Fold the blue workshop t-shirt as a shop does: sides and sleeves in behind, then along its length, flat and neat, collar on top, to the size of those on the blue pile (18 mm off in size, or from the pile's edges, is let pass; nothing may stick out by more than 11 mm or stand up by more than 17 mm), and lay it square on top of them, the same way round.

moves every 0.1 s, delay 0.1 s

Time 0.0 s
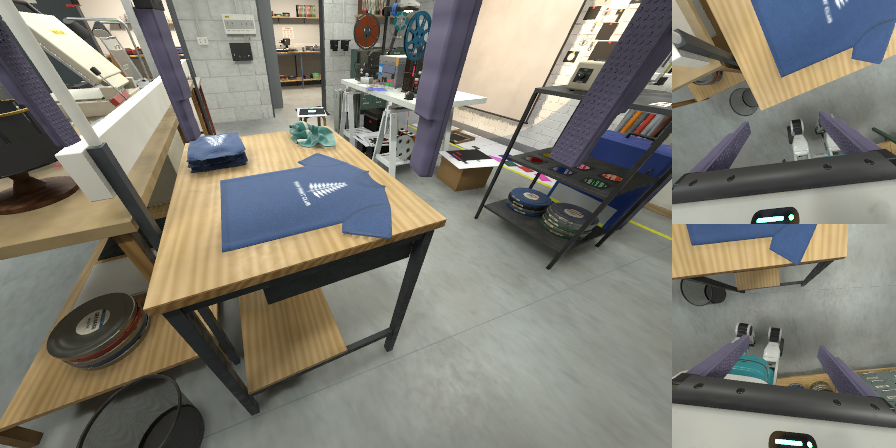C539 R536526298500600500599500513128e600493278 L440528321500600500599500513128e404495264 E492539

hold
B500500496
B501500487
B503500475
R501500500 L501500501 B505500462
B506500451
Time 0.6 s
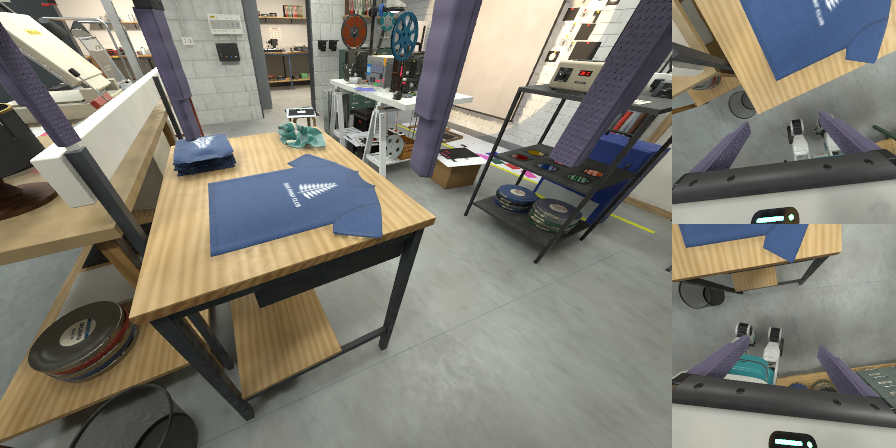C539 R537526298500600500599500513128e600493278 L440528321500600500599500513128e404495264 E492539

R501500500 L501500500 B506500442
L501500500 B506499435
L501500500 B507499430
R501500500 B508499427
B508500426
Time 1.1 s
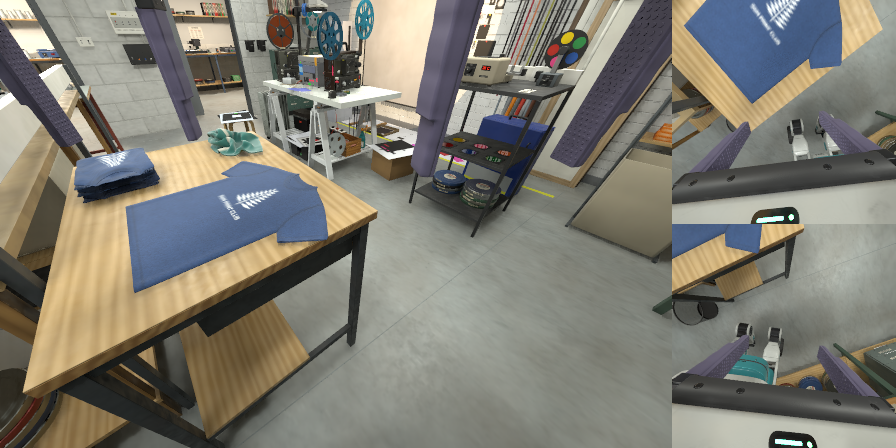C539 R537526298500600500599500513128e600493278 L440528321500600500599500513128e405495264 E492539

B508500428
B507500432
B507499438
B506499446
B505500456
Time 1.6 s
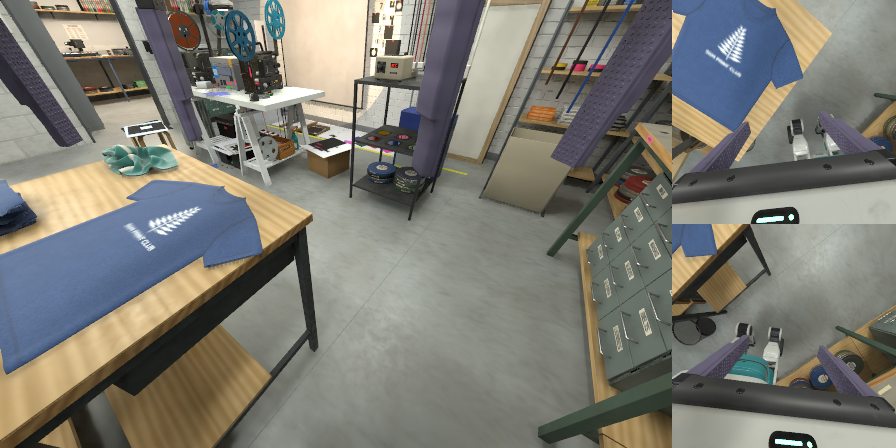C539 R537526298500600500599500513128e600493278 L440528321500600500599500513128e405495264 E492539

R499500500 B503500468
L499500499 B502500480
L499500499
R499500500 B507500499
B519500501
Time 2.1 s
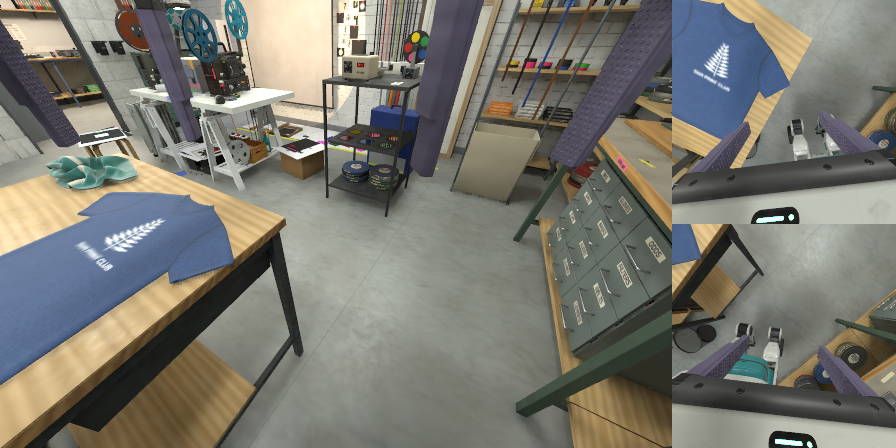C539 R537526298500600500599500513128e600494279 L440528321500600500599500513128e404495265 E492539

B533500500
B545500500
B553500500
B558500500
B560500500
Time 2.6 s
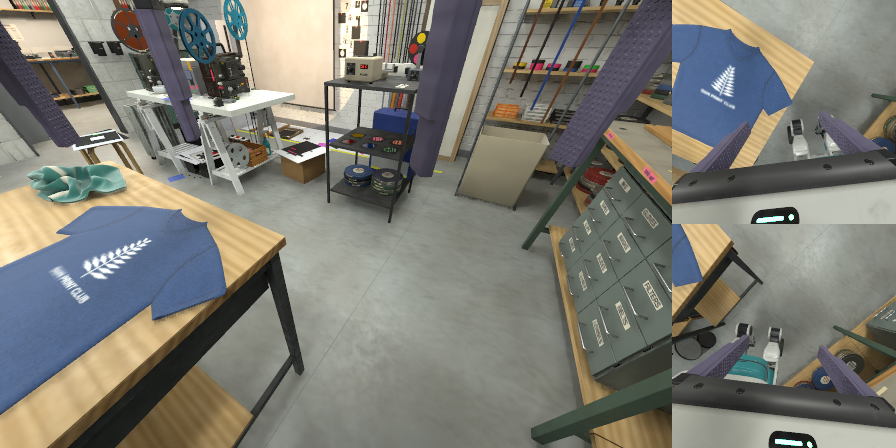C539 R536526298500600500599500513128e600493278 L440528321500600500599500513128e404495264 E492539

B559500500
B554500500
B546500500
B536500500
B524500500
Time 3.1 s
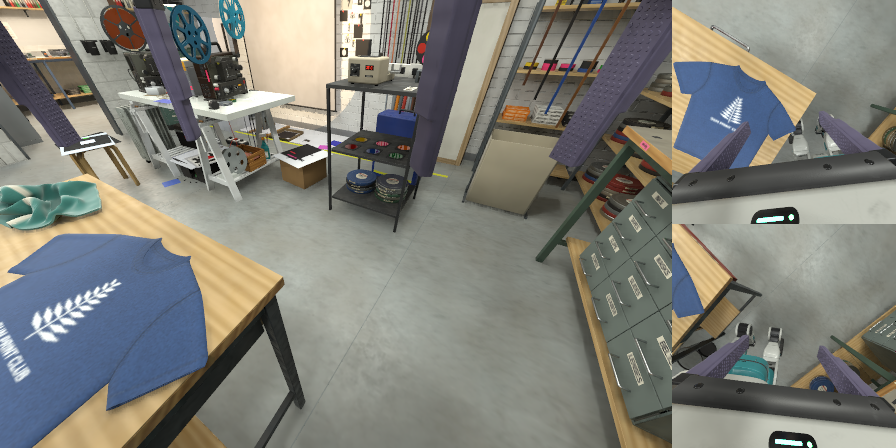C539 R536526298500600500599500513128e600493278 L440528321500600500599500513128e404495264 E492539

B510500501
B502500506
B501500517
L499500500 B503500532
L498501501 B505500545
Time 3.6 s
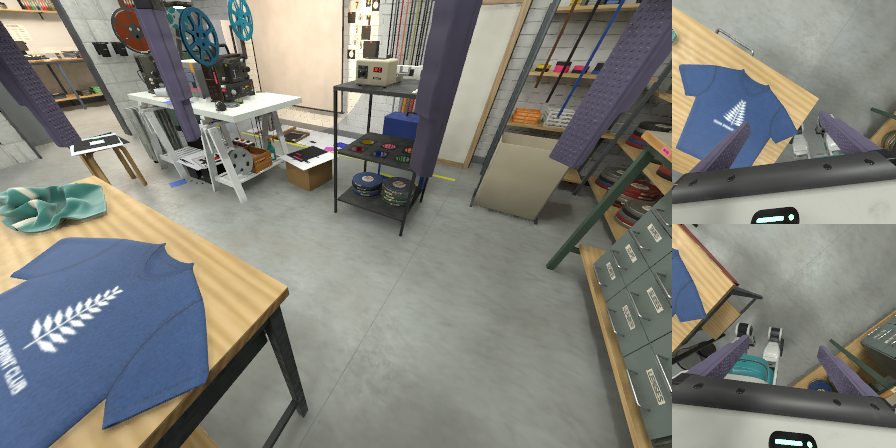C539 R536526298500600500599500513128e600493278 L440528321500600500599500513128e404495264 E492539

R499500500 B507500556
R499500500 L499500499 B508501564
L499500500 B509501569
B508500570
B508500569
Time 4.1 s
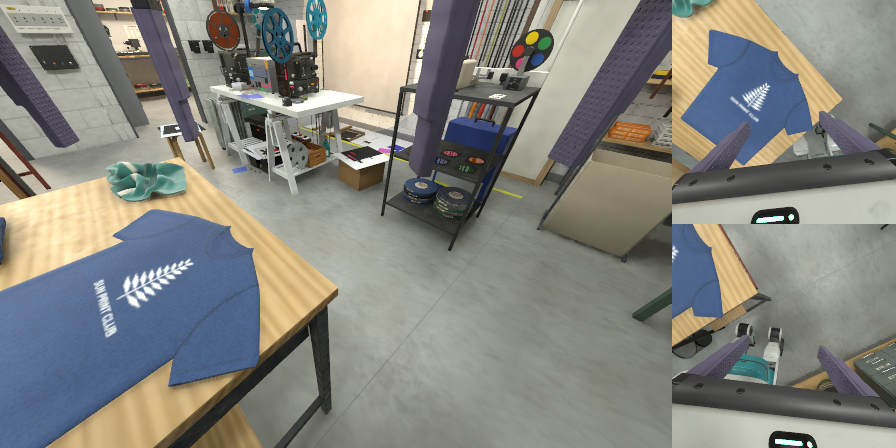C539 R536526298500600500599500513128e600493278 L439528321500600500599500513128e404495264 E492539

B507501564
B507501557
B505500547
B504500534
B502500520
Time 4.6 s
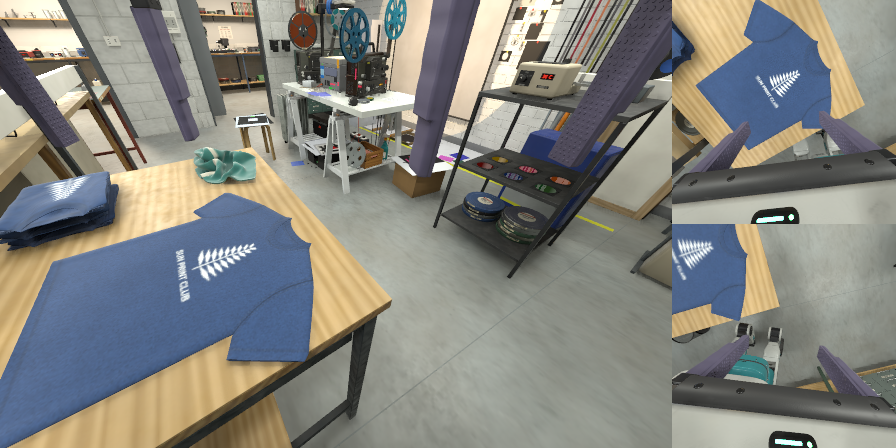C539 R536526298500600500599500513128e600493278 L439528321500600500599500513128e404495264 E492539

L501500500
R501500500 L502500500 B500500501
B500500501
B501500504
B501500506
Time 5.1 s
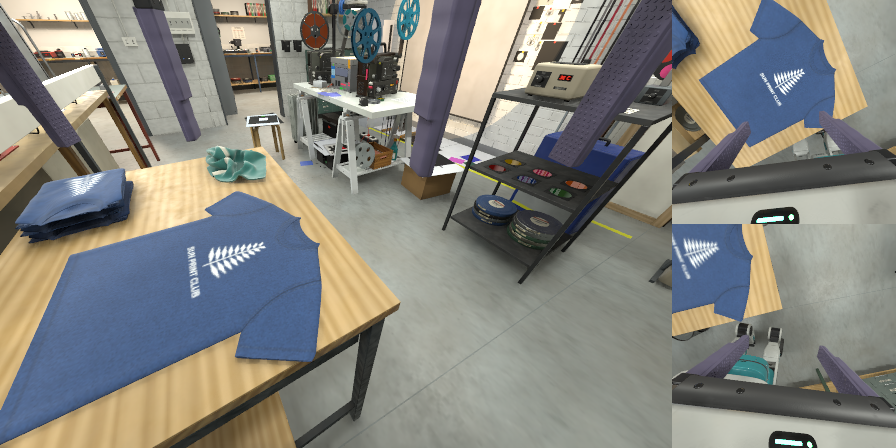C539 R536526298500600500599500513128e600493278 L440528321500600500599500513128e404495264 E492539

B501500507
B501500508
B501500510
R500500500 B501500511
B501500512
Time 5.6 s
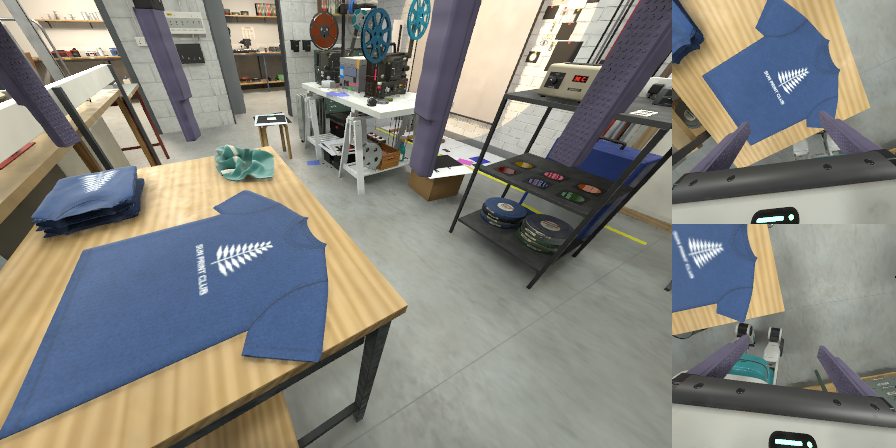C539 R536526298500600500599500513128e600493278 L440528321500600500599500513128e404495264 E492539

B502500513
B502500514
B502500515
B501500515
B502500516
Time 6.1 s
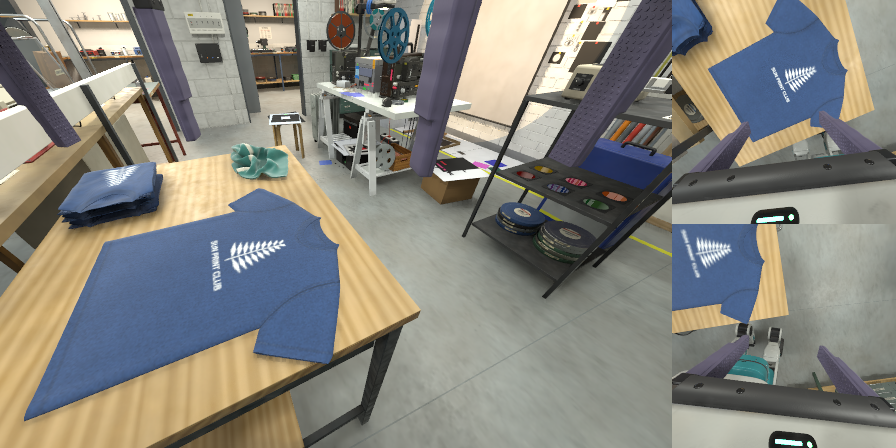C539 R536526298500600500599500513128e600493278 L440528321500600500599500513128e404495264 E492539

B502500516
B502500517
B502500517
B502500517
B502500517
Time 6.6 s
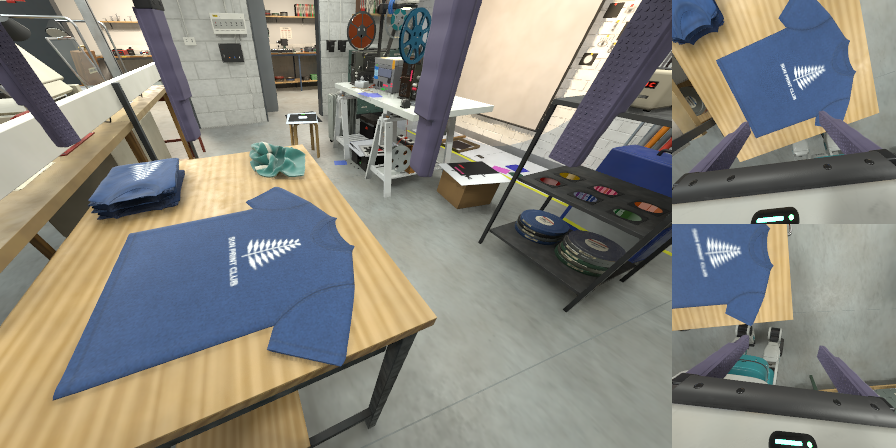C539 R536526298500600500599500513128e600493278 L440528321500600500599500513128e404495264 E492539

B502500517
B502500517
B502500516
B502500516
B501500515
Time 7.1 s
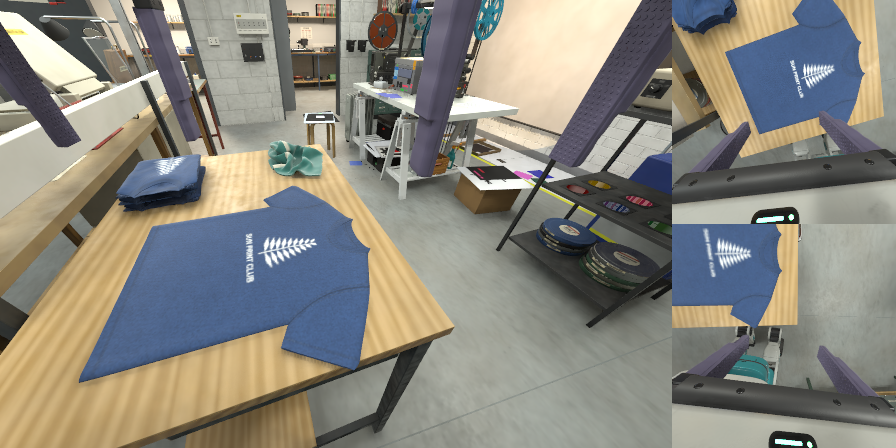C539 R536526298500600500599500513128e600493278 L440528321500600500599500513128e404495264 E492539

B501500514
L500500500 B501500513
B502500512
B502500511
B501500510
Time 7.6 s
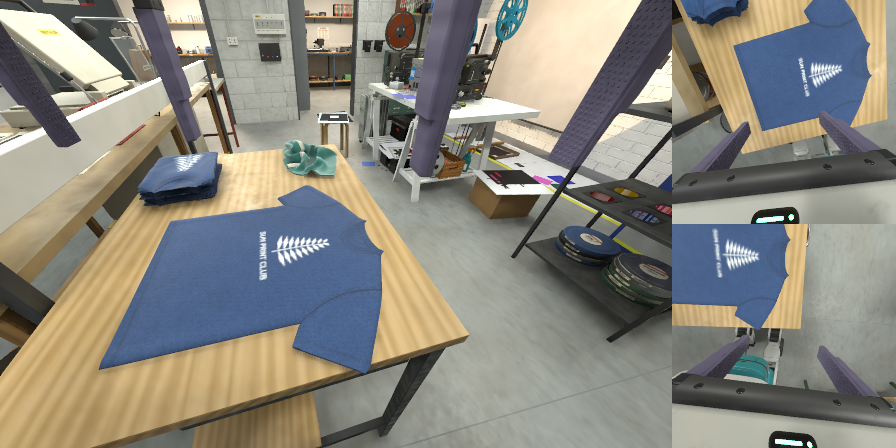C539 R536526298500600500599500513128e600493278 L440528321500600500599500513128e404495264 E492539

B501500509
B501500507
B501500506
B500500505
hold
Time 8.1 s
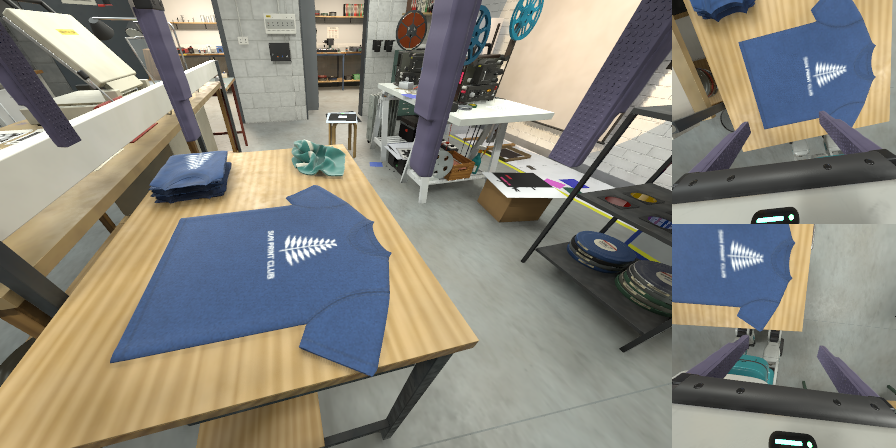C539 R536526298500600500599500513128e600493278 L440528321500600500599500513128e404495264 E492539

B500500501
hold
hold
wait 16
E502502
E514511
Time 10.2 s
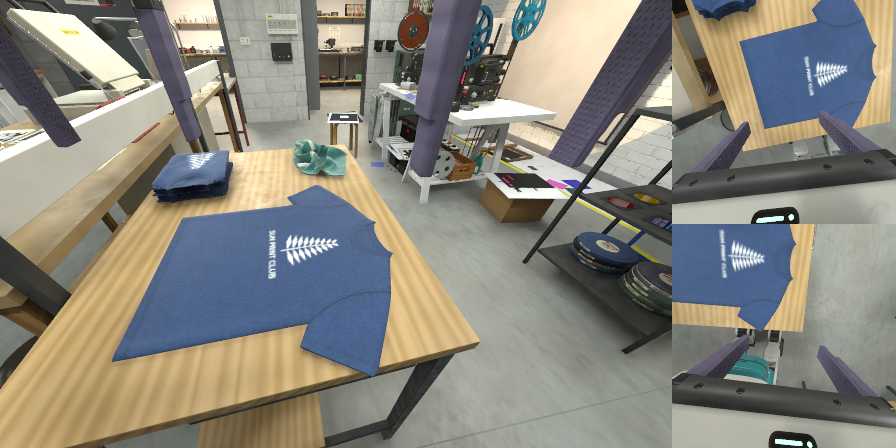C539 R536526298500600500599500513128e600493278 L440528321500600500599500513128e404495264 E492539

E529522
E534526
E525519
hold
hold
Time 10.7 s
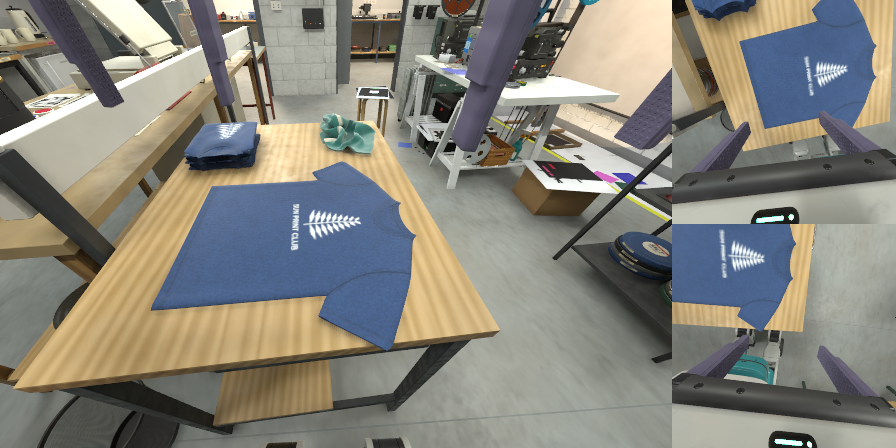C545 R545524294500600500600500501128e605491266 L452526329500600500600500500128e410493277 E500545

hold
hold
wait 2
B500500502
B500500513
B500500527
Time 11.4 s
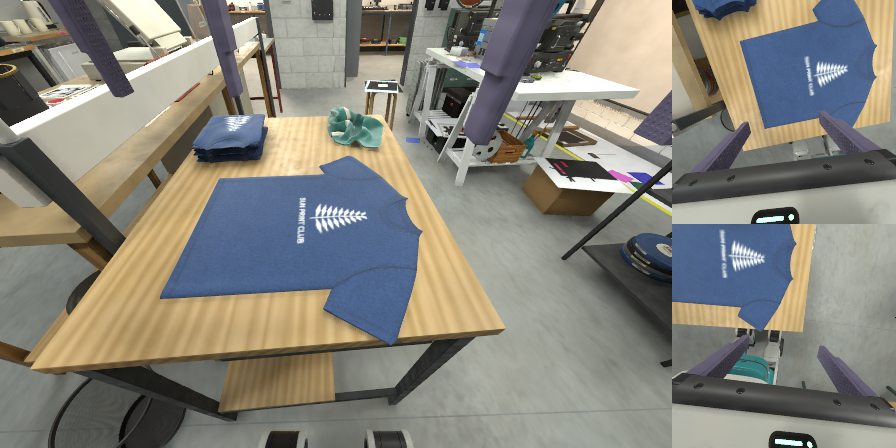C545 R546523293500600500600500500128e605491265 L453526329500600500600500500128e410493278 E500545

B500500534
R499500500 L499500500 B500500527
hold
R501500500
hold
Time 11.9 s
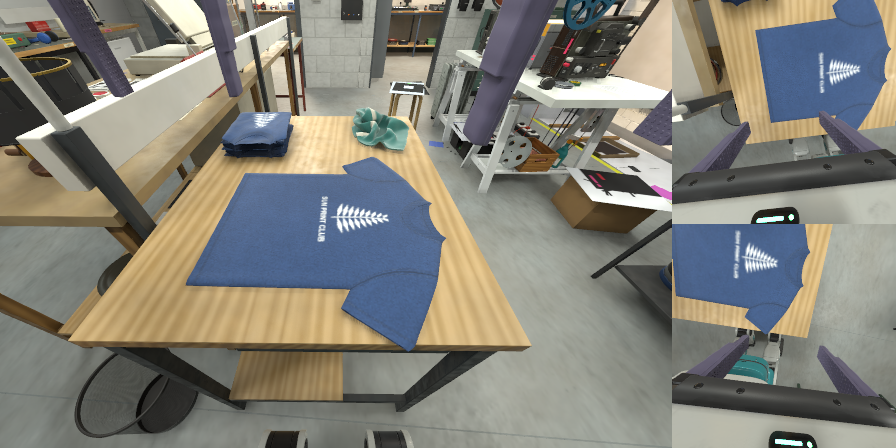C545 R546523293500600500600500500128e606491265 L453526329500600500600500500128e410493278 E500545

hold
hold
R500505506500503500492e500498498 L499505503500497500492e500498498
R500511512500507500487e500496495 L498510507500493500487e500496497
R500514516500509500500e499495495 L497513510500491500500e500496497
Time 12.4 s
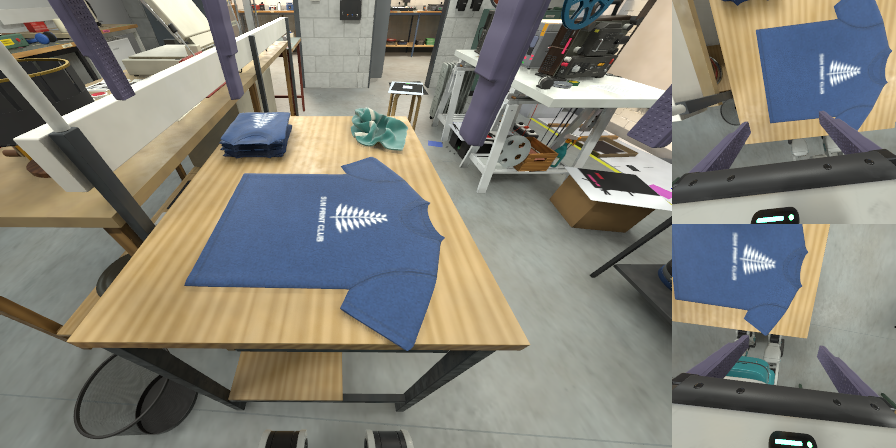C545 R546526296500600500600500494128e606490264 L452528331500600500600500505128e410492277 E500545

R500515518500510500482e498496497 L497515510500490500482e501497498
R500516520500512500500e497499501 L496516511500489500500e500501500
R501518521500512500495e498503505 L496517512500488500495
R501520523501513500500 L496519514500487500500
R500521524501514500495 L496520515501486500495
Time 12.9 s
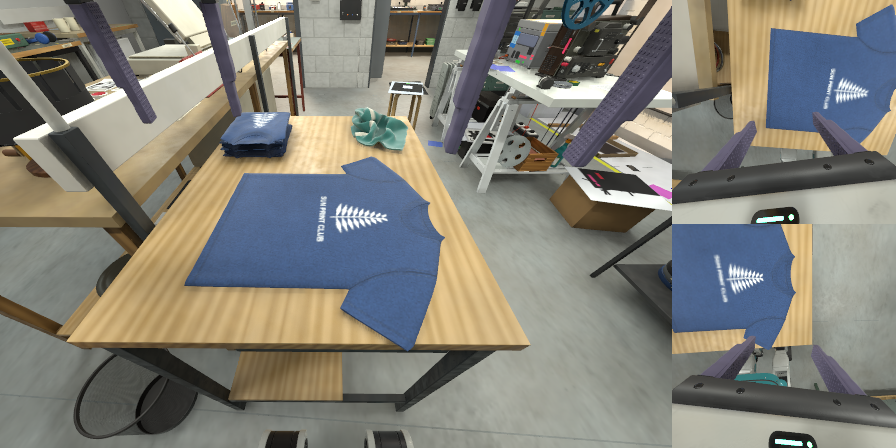C545 R546535307500600500596500472105e604490266 L450537337500600499596500527105e410493278 E500545

R500521525500514500500 L495521514501486500500
R500522526500515500495 L495521515500485500495
R500523527501516500500 L495522516500484500500
R500524528501516500495e493504511 L495523516500484500495
R500524529501516500500e491504512 L495523516501484500500
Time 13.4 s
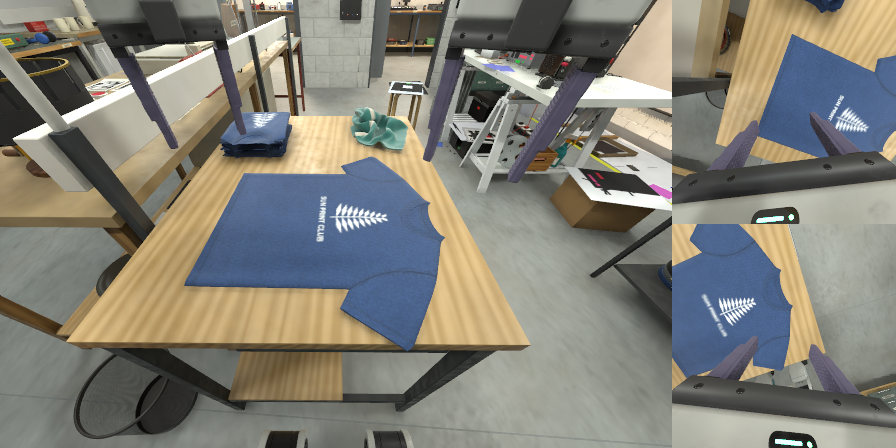C545 R546548322500600499584500445090e601494272 L448550346500600499584500554090e411498283 E500545

R500525529501516500495e490507513 L495524516501484500495
R501525529500516500500e490509514 L495524517500484500500
R501524529500517500495e489509515 L494524518500484500495
R500525529501517500500e488509515 L495524517500484500500
R500525529501516500495 L495524516501484500495
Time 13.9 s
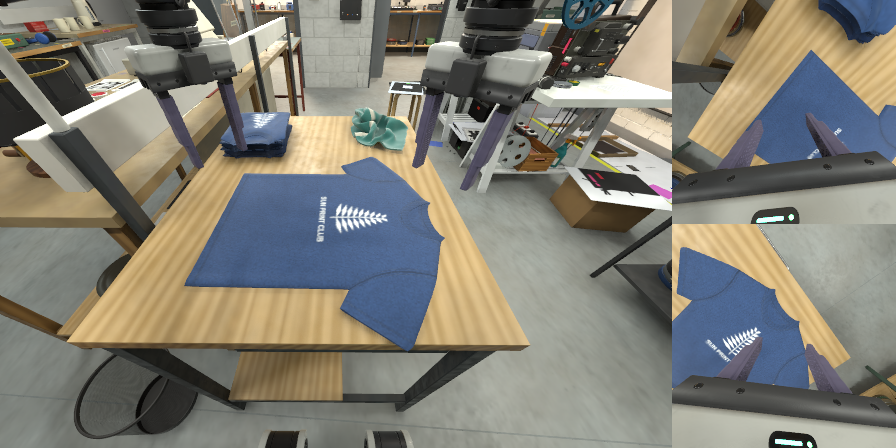C545 R546562338500600499562499421080e594499281 L445563355500600499563501578080e414504288 E500545

R500524529501516500500 L495523516501484500500
R500524528501516500495 L495523516500484500495
R500523527501516500500 L495523516500484500500
R500523527501515500495 L495522516501485500495
R500522525501514500500 L495520515501486500500
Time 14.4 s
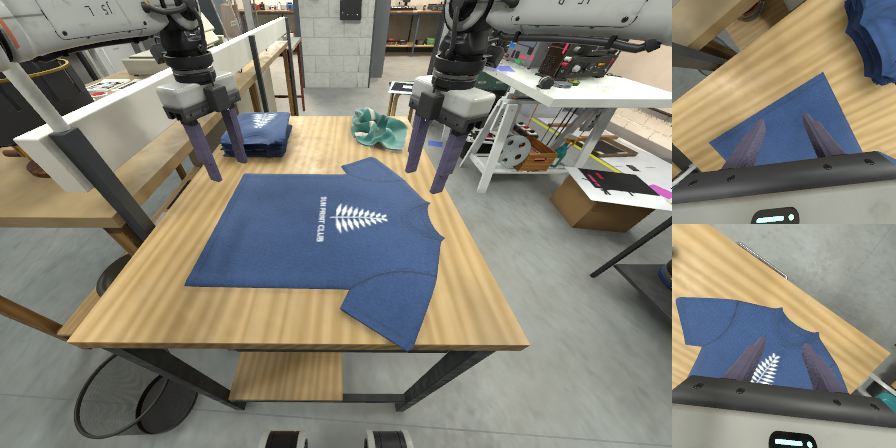C545 R546576354500600499535499406065e585507290 L442576364500600500537500593065e418512293 E500545

R500521524501514500495 L496520514500486500495
R500519523501513500500 L496519513500487500500
R501518522501512500495 L496518513501488500495
R501517520501512500500 L496516512501489500500
R500516519500511500495 L497515511500490500495
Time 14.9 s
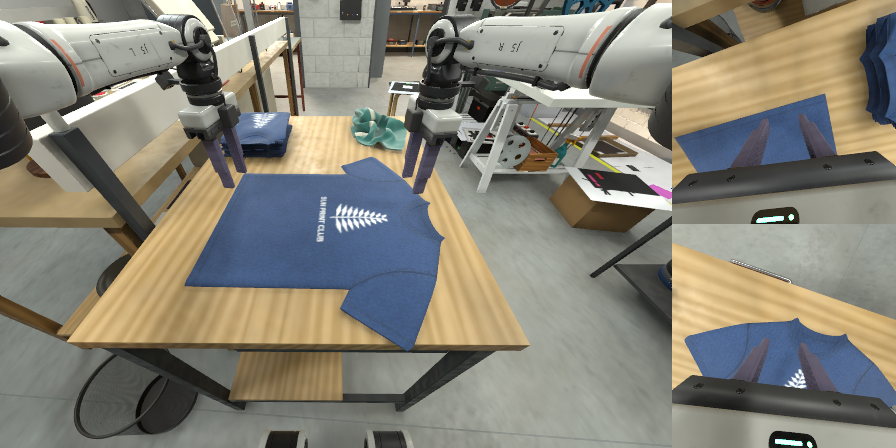C545 R547586366500600500510500401055e575517297 L440587371500600500513500599055e424520298 E500545

R500514517500509500500 L498513509500491501500
R500512514501507500500 L498511508500492501500
R500506508501504499500 L498506505
R500502503 L499502501501499500500
L500500500
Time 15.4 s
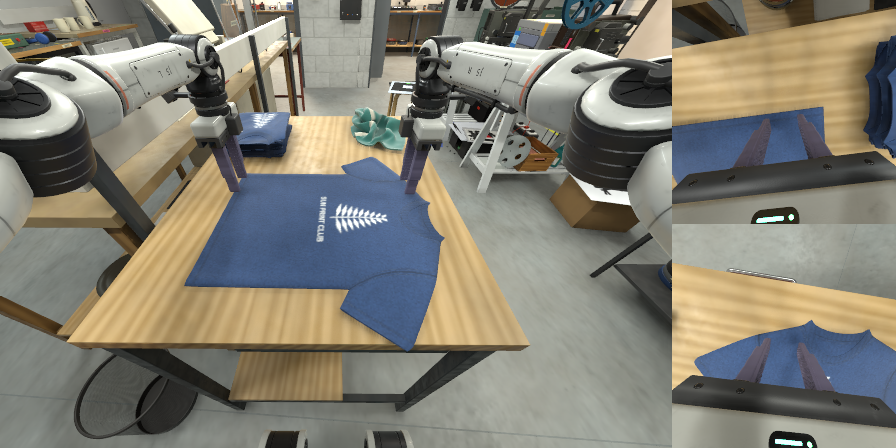C545 R547591372500600499499499400050e566524300 L439592374500600500501500600050e429526300 E500545

hold
hold
hold
R500502500 L500503500
R500508500 L500509500
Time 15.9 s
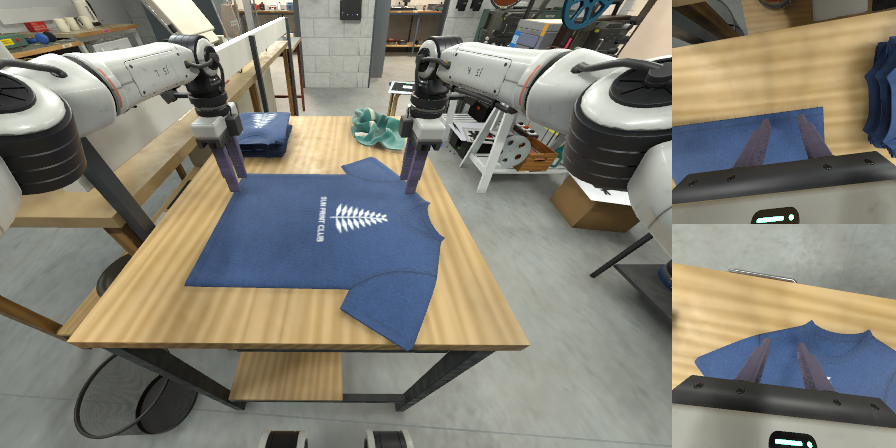C545 R547592372500600500499500400050e567524300 L439592375500600500501500600050e429526300 E500545

R500512500 L500512500
R500511500 L500511500
R500508500 L500508500
R500506500 L500506500
R500504500 L500506500
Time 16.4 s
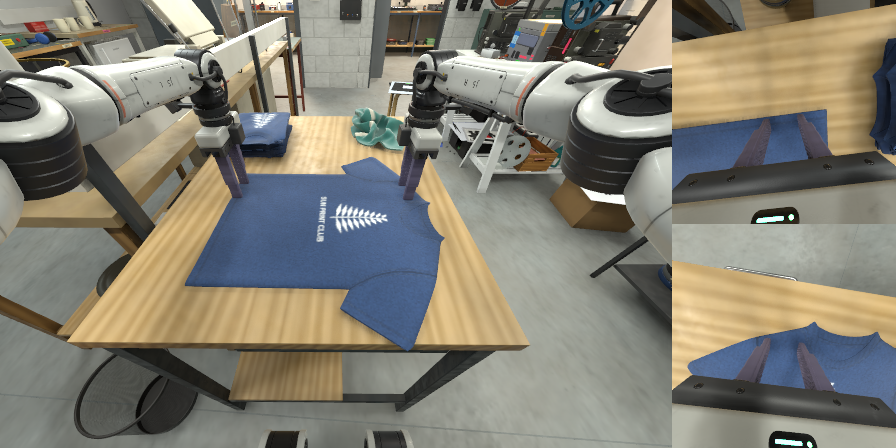C545 R547596372500600500499500400050e567526300 L439596375500600501501499600050e428527300 E500545

R500505500
hold
R500504500
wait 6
R500504500500500500495 L500506500499500500495
hold
hold
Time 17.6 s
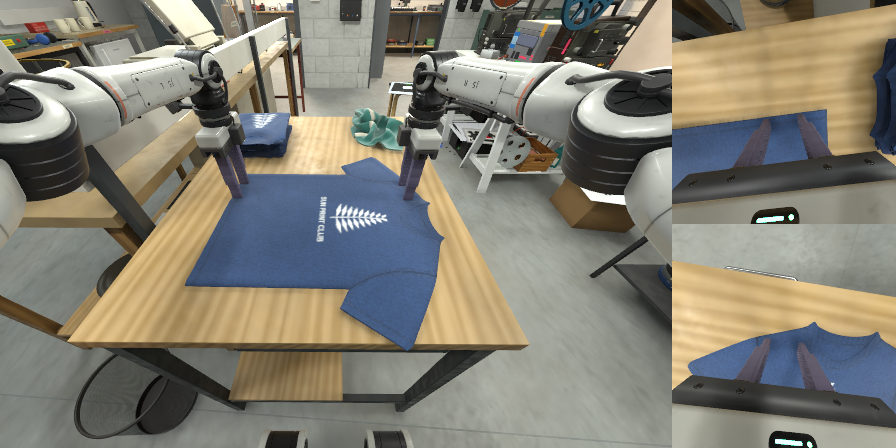C545 R547596373500600501499501400050e568526300 L439596375500600500501500600050e429528301 E500545

hold
hold
L500505500
R500504501499500500494 L500505500500500500494
hold
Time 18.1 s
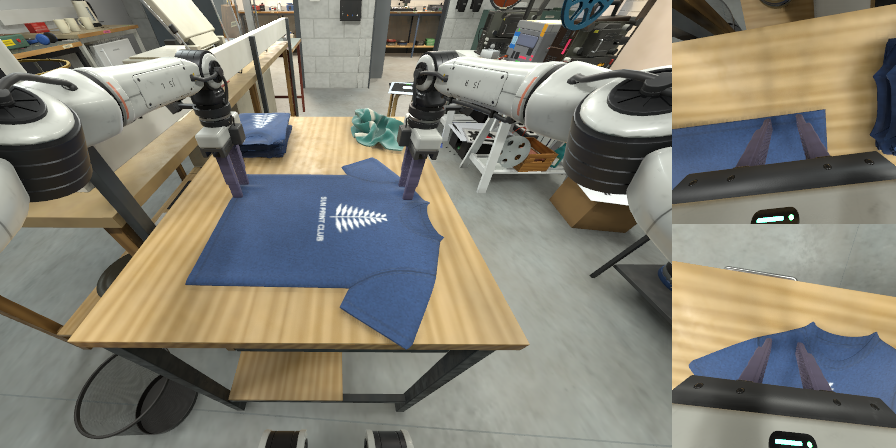C545 R547596372500600500499500400039e567526301 L439596375500600500501500600039e428528300 E500545

R500505501500500500500 L500506501
hold
R500505500500500500496 L500506501499500500495
hold
R500504501
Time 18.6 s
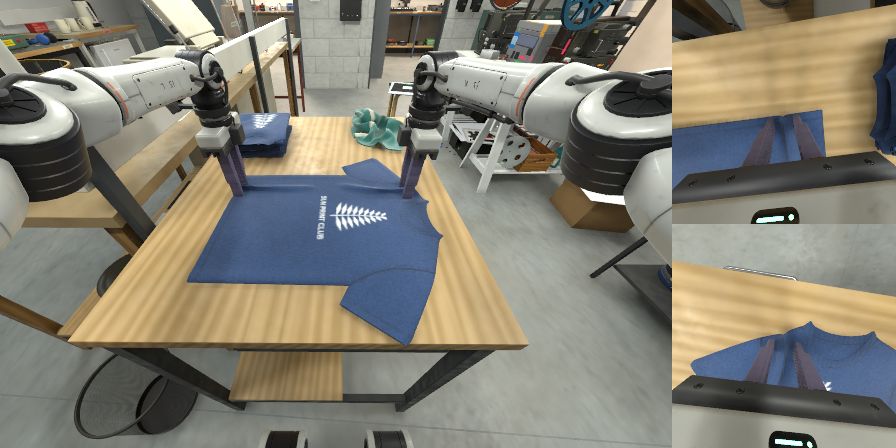C545 R547596372500600500499500400035e568526300 L439596375500600500501500600035e429528301 E500545

hold
R500505501
L500506500
hold
hold
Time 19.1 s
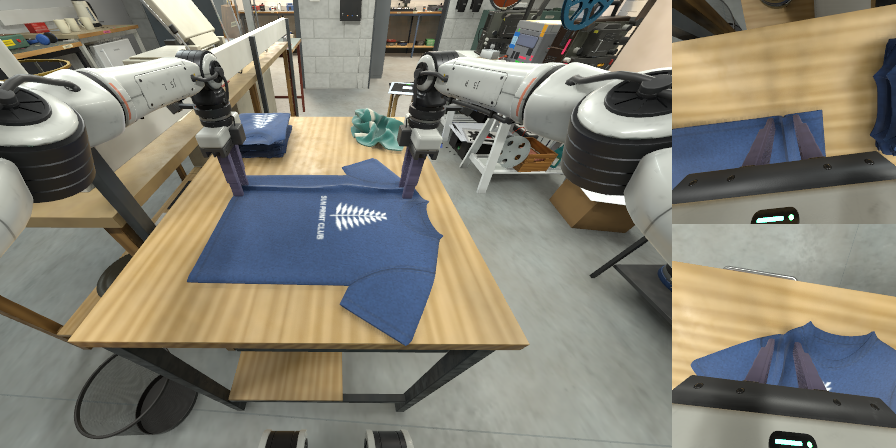C545 R547596373500600500499500400035e568526301 L439596375500600500501500600035e429528301 E500545

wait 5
L500507500
hold
R500506501
L500506500
R500505501
hold
hold
hold
L500507500
hold
L500506500
hold
hold
L500507500
hold
hold
L500506500
hold
hold
hold
L500507500
hold
hold
L500506500
hold
hold
hold
L500507500
hold
hold
L500506500
hold
hold
hold
R500504501 L500507500
hold
R500505501
R500505501500500500494 L500506500500500500495
hold
hold
hold
